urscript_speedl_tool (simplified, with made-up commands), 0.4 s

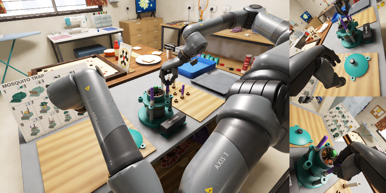R 99 382 694, -4 100 6, -97 -5 24, 4, tips 17 34 123, 24 54 124, 6 56 125, -14 43 56. L -160 394 429, 0 100 0, -23 0 -97, 45, tips 17 -16 124, 26 -78 125, 6 -78 124, -15 -78 121. Base. Camera 598, -2 55 83, 100 4 0

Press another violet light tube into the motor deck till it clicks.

right: speedl(in_tool([-0.003, 0.002, -0.039, 0.00, 0.00, 0.00]), a=5)
right: rq_move(255)
right: set_thumb([0.000, 0.000, 0.000])
right: set_index([0.000, 0.000, 0.000])
right: set_middle([0.000, 0.000, 0.000])
right: set_ring([0.000, 0.000, 0.000])
left: speedl(in_tool([0.000, 0.000, 0.000, 0.00, 0.00, 0.00]), a=5)
left: rq_move(134)
left: set_thumb([0.000, 0.000, 0.000])
left: set_index([0.000, 0.000, 0.000])
left: set_middle([0.000, 0.000, 0.000])
left: set_ring([0.000, 0.000, 0.000])
set_base([0.000, 0.000, 0.000])
